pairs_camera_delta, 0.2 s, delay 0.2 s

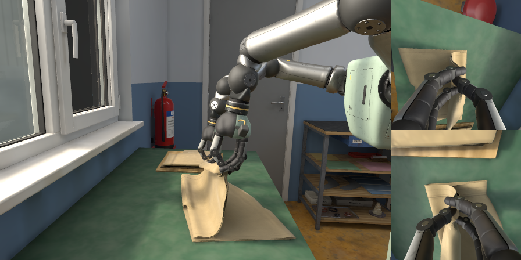R 52 126 1153, -19 97 18, 98 18 9, 2, tips 0 -7 145, 23 -11 139, 0 12 148, -23 0 145. L 78 99 732, -18 97 16, -98 -17 -9, 0, tips 0 2 144, 23 9 139, 0 -15 147, -23 3 143. Base. Camera 1227, 1 -98 -18

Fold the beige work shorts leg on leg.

R: position x=+2 y=+2 z=+0 rotation rx=-0.1 ry=-0.2 rz=+1.0 grip=-2 thumb thumb_x=+0 thumb_y=+28 thumb_z=-19 index index_x=+0 index_y=+0 index_z=+0 middle middle_x=+0 middle_y=-20 middle_z=-9 ring ring_x=+0 ring_y=-13 ring_z=-7 | L: position x=+6 y=+4 z=+1 rotation rx=-0.1 ry=-0.2 rz=+1.0 thumb thumb_x=+0 thumb_y=-27 thumb_z=-19 index index_x=+0 index_y=+1 index_z=+0 middle middle_x=+0 middle_y=+21 middle_z=-8 ring ring_x=+0 ring_y=+8 ring_z=-5
